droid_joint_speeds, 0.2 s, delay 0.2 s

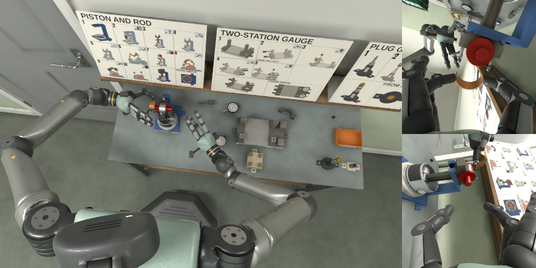R joints 38 51 -99 106 43 6 51, 524 -56 183, 70 71 3, 2 -6 100, 54, tips 0 -37 145, 23 103 129, 0 35 147, -23 103 129. L joints 57 50 -79 81 -26 54 -34, 564 103 229, -1 -99 -15, 97 3 -22, 43, tips 0 32 129, 23 -78 145, 0 -29 130, -23 -84 143. Torso joints 849. Base. Camera 165 -145 1307, 27 3 -96, 12 -99 0

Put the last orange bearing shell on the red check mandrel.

[0.00, 0.00, 0.00, 0.00, 0.00, 0.00, 0.00, 0.57, 0.000, 0.000, 0.000, 0.000, 0.000, 0.000, 0.000, 0.000, 0.000, 0.000, 0.000, 0.000, -0.06, -0.14, -0.01, -0.15, 0.16, 0.15, -0.20, 0.78, 0.000, 0.000, 0.000, 0.000, 0.000, 0.000, 0.000, 0.000, 0.000, 0.000, 0.000, 0.000, 0.000, 0.000, 0.000, 0.00]
